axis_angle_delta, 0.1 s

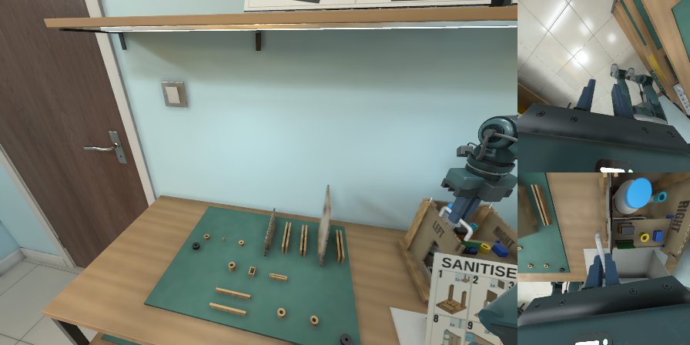R 290 -629 266, -1 1 -100, -41 -91 0, 7. L 308 350 376, 0 0 -100, 0 -100 0, 31. Base. Head -24 30. Camera 112 -37 620, 79 -35 -50, -41 -91 0

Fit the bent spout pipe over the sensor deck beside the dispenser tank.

right position: -0.7 -4.6 1.6; rotation: 0.00 0.00 -1.00 9.0; gripper: 0.5
left position: 0.0 0.0 0.0
base: 0.0 0.0 0.0
head: 0.1 0.2
